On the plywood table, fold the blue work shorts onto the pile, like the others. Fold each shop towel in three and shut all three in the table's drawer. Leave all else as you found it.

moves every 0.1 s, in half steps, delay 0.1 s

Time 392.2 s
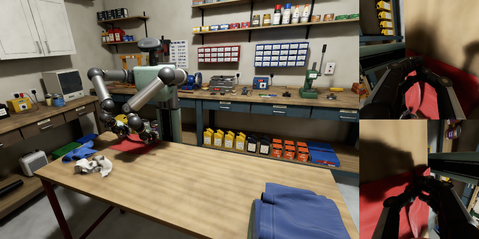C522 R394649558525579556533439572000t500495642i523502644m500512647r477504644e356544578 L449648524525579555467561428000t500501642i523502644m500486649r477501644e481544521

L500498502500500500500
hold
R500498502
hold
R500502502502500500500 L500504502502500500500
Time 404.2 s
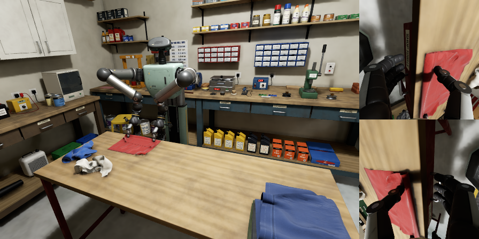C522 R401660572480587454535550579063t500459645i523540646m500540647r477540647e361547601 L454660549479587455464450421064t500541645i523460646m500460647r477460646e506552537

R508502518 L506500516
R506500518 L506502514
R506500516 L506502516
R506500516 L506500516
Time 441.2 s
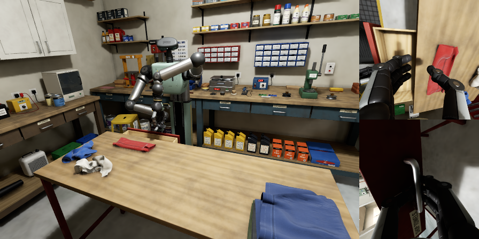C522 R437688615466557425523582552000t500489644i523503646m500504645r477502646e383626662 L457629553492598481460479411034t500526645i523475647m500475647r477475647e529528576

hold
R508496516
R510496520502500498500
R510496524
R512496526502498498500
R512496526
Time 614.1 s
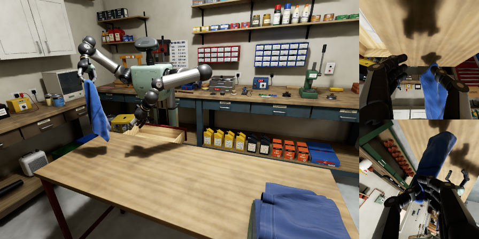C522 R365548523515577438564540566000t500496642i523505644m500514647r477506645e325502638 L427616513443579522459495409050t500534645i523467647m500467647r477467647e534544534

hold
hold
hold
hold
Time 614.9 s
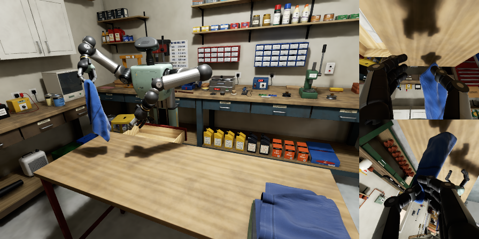C522 R364548523515577438564540566000t500496642i523505644m500514647r477506645e325502638 L427616513443579522459495409050t500534645i523467647m500467647r477467647e534544534

hold
hold
hold
hold
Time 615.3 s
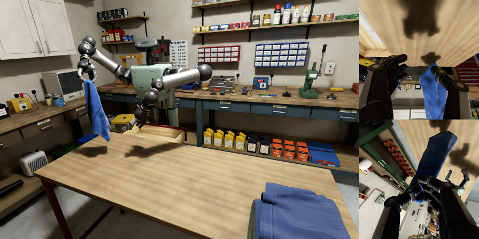C522 R364548523515577438564540566000t500496642i523505644m500514647r477506645e325502638 L427616513443579522459495409050t500534645i523467647m500467647r477467647e534544534

hold
hold
hold
hold
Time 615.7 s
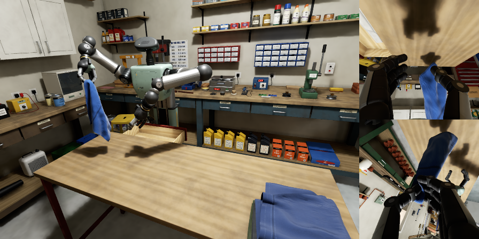C522 R364548523515577438564540566000t500496642i523505644m500514647r477506645e325502638 L427616513443579522459495409050t500534645i523467647m500467647r477467647e534544534

hold
hold
R500498504500496504500 Lt500502500i500499500m500499500r500499500
R500498504500492506500 L498496502t500505500i500495500m500495500r500495500
R498498504500488508500 L496496500500500502500
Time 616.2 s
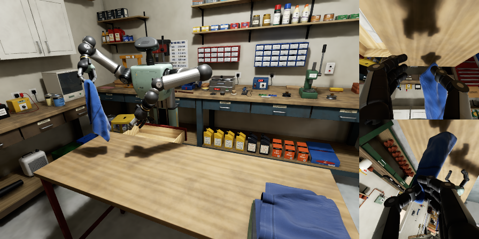C522 R364548524515578439563540566000t500496642i523505644m500514647r477506645e325502638 L427616513443579522459495409050t500535645i523467647m500467647r477467647e534544534

R498500502500484512500 L494496498502498504500
R498500502500478514500 L494496498502498504500
R498500504500476516500 L494496498502498504500
R496500504500476518500 L494496500502500504500
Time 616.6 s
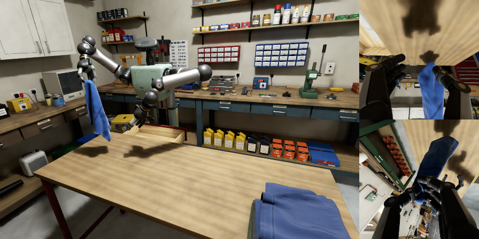C522 R364548524516579441551545573000t500496642i523505644m500514647r477506645e326501637 L426615513441578522460495409059t500539645i523462647m500462647r477462647e534544534

R496500504500476518500 L494496500502500504500
R496500504500476516500 L494496498500498504500
R496500506500474516500 L494494498500498506500
R496498504500474518500 L492494498502498506500
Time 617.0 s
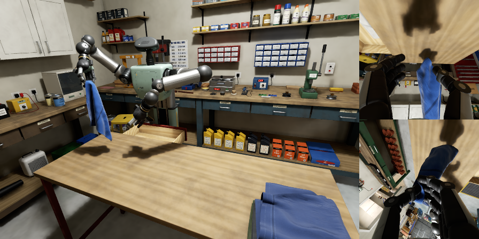C522 R363549524516581444531550581000t500496642i523505644m500514647r477506645e327500637 L425615512439576523460495408059t500539645i523462647m500462647r477462647e534545534

R498498504500476518500 L492494498502498504500
R498500504500476516500 L492496498502498504500
R498500504500476516500e518488494 L492496498502500506500
R496500504500476518500 L492496498502500506500e496498498
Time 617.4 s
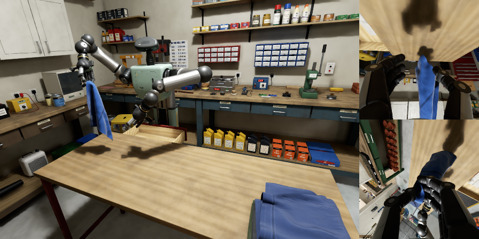C522 R363549524516583447509552585000t500496642i523505644m500514647r477506645e330498636 L423614511436573523462495408059t500539645i523462647m500462647r477462647e534546534

R498498502500476518500e514494488 L494494500502498504500e496496498
R500498504500476516500e506502480 L492492500500498504500
R500500504500474516500 L492496498502498504500
R498498502500474512500 L490496496502498504500
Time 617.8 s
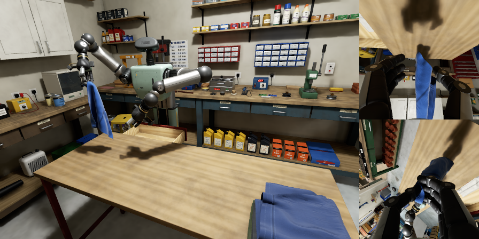C522 R362549524514586450486551585000t500496642i523505644m500514647r477506645e332496635 L421613510433571523463495407059t500539645i523462647m500462647r477462647e534546534

R498498502500472506500 L490496498502500506500
R500498504500470502500 L490494500502500506500
R500498504500470500500 L488494500502500506500
R500498506500470498500 L486492500502500506500
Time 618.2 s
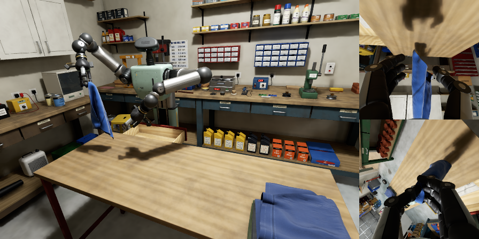C522 R362549524519587454466550580000t500496642i523505644m500514647r477506645e332496634 L419613509430568524463496407059t500539645i523462647m500462647r477462647e534548533

R500500506500470498500 L488494500502500506500
R500500506500470500500 L488494498502500506500
R502498504500470500500 L488494498502500506500
R502498504500470500500 L488494500502500504500
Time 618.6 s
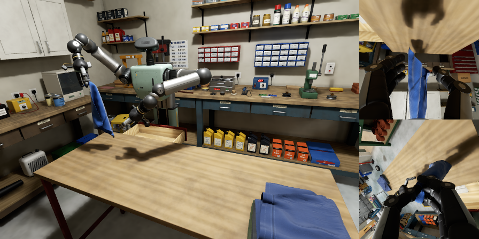C522 R363549525529587460449550570000t500496642i523505644m500514647r477506645e332498633 L416611509428564525464495407059t500539645i523462647m500462647r477462647e533549533

R502498506500470500500 L488494500502500504500
R502498506500470500500 L486492500502500506500
R500498506500472500500 L488492500502500506500
R502498504500474500500 L490494500502500506500
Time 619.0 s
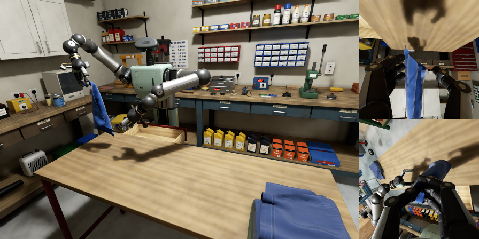C522 R363549526537587467434550557000t500496642i523505644m500514647r477506645e333498630 L414610508425561526464496407059t500539645i523462647m500462647r477462647e532550532

R502500504500476500500 L490494500502500506500
R502500504500482498500 L492496500
R502498504500488498500 L496496500
R500498504500494500500
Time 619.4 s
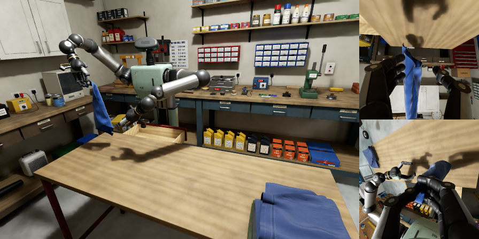C522 R364549526543587474426550545000t500496642i523505644m500514647r477506645e335497627 L411610507423558527464496407059t500539645i523462647m500462647r477462647e531551531

hold
R500498504
hold
L498498502
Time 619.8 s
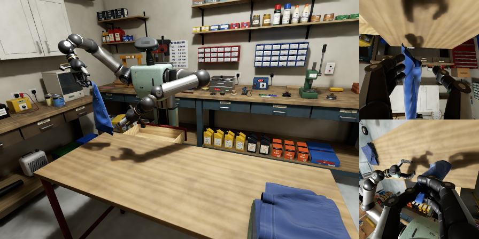C522 R364549526543587476424550543000t500496642i523505644m500514647r477506645e336497627 L411609507423558527464496407059t500539645i523462647m500462647r477462647e531551531

hold
hold
hold
hold
